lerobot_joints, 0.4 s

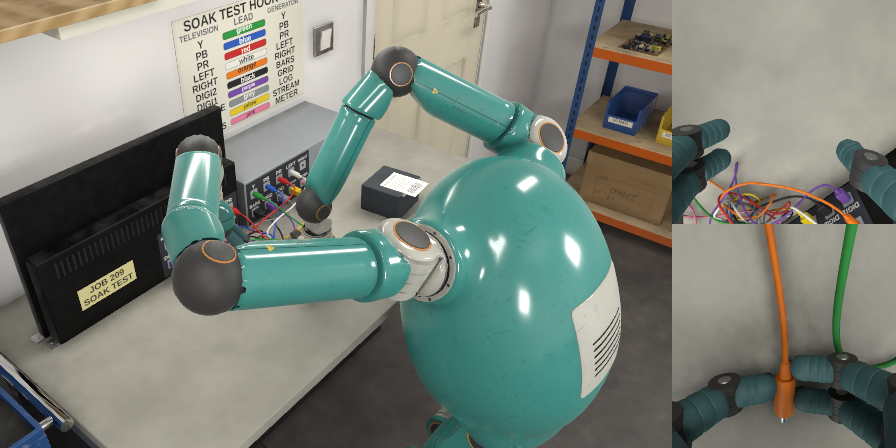R joints 151 2 -129 97 148 -39 167, 335 86 850, -2 -12 -99, -2 -99 12, 9, tips 0 -13 129, 12 12 131, -12 13 131. L joints 126 102 -95 121 111 -86 -94, 393 331 1038, 5 -5 -100, 74 67 0, 75, tips 0 46 146, 12 -46 147, -12 -46 147. Torso joints 442. Base. Camera -369 912 1785, 52 -63 -57, -77 -64 1
{"right_j1.pos": 151.3, "right_j2.pos": 2.2, "right_j3.pos": -129.1, "right_j4.pos": 97.3, "right_j5.pos": 148.0, "right_j6.pos": -38.6, "right_j7.pos": 166.6, "right_grip.pos": 7, "right_thumb_x.pos": 0.0, "right_thumb_y.pos": -13.2, "right_thumb_z.pos": 128.8, "right_index_x.pos": 11.5, "right_index_y.pos": 12.2, "right_index_z.pos": 130.8, "right_middle_x.pos": -11.5, "right_middle_y.pos": 12.8, "right_middle_z.pos": 131.3, "left_j1.pos": 125.8, "left_j2.pos": 101.6, "left_j3.pos": -94.8, "left_j4.pos": 120.9, "left_j5.pos": 111.0, "left_j6.pos": -85.7, "left_j7.pos": -94.4, "left_grip.pos": 59, "left_thumb_x.pos": 0.0, "left_thumb_y.pos": 46.2, "left_thumb_z.pos": 145.6, "left_index_x.pos": 11.5, "left_index_y.pos": -45.8, "left_index_z.pos": 146.8, "left_middle_x.pos": -11.5, "left_middle_y.pos": -45.8, "left_middle_z.pos": 146.7, "t1.pos": 441.7, "forward.pos": 0.0, "left.pos": 0.0, "turn_left.pos": 0.0}

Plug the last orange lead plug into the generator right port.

{"right_j1.pos": 151.3, "right_j2.pos": 2.0, "right_j3.pos": -129.1, "right_j4.pos": 97.7, "right_j5.pos": 147.7, "right_j6.pos": -38.2, "right_j7.pos": 166.6, "right_grip.pos": 0, "right_thumb_x.pos": 0.0, "right_thumb_y.pos": -11.0, "right_thumb_z.pos": 127.3, "right_index_x.pos": 11.5, "right_index_y.pos": 8.0, "right_index_z.pos": 128.6, "right_middle_x.pos": -11.5, "right_middle_y.pos": 7.7, "right_middle_z.pos": 128.6, "left_j1.pos": 125.9, "left_j2.pos": 101.6, "left_j3.pos": -94.8, "left_j4.pos": 120.9, "left_j5.pos": 111.0, "left_j6.pos": -85.8, "left_j7.pos": -94.4, "left_grip.pos": 59, "left_thumb_x.pos": 0.0, "left_thumb_y.pos": 47.0, "left_thumb_z.pos": 145.1, "left_index_x.pos": 11.5, "left_index_y.pos": -45.7, "left_index_z.pos": 146.9, "left_middle_x.pos": -11.5, "left_middle_y.pos": -45.7, "left_middle_z.pos": 146.7, "t1.pos": 441.6, "forward.pos": 0.0, "left.pos": -0.1, "turn_left.pos": 0.0}
